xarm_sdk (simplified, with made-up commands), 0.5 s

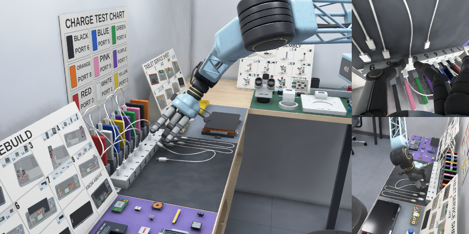R 760 -79 60, 53 26 -81, 10 93 36, 18, tips 0 -23 176, 30 125 157, 0 18 178, -30 123 158. Base. Camera 640 1054 574, 7 -93 -36, -100 -8 1
arm.set_servo_cartesian([759.9, -78.5, 59.7, 155.8, 27.8, 161.8])
arm.set_gripper_position(99)
arm.move_thumb(0.0, -23.1, 175.8)
arm.move_index(30.3, 124.8, 156.6)
arm.move_middle(0.0, 17.9, 177.7)
arm.move_ring(-30.3, 123.2, 158.4)
base.move(0.0, 0.0, 0.0)

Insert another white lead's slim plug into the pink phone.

arm.set_servo_cartesian([759.4, -83.1, 52.7, 144.6, 27.3, 161.1])
arm.set_gripper_position(93)
arm.move_thumb(0.0, -21.2, 175.8)
arm.move_index(30.3, 124.4, 156.6)
arm.move_middle(0.0, 18.7, 177.8)
arm.move_ring(-30.3, 124.8, 156.8)
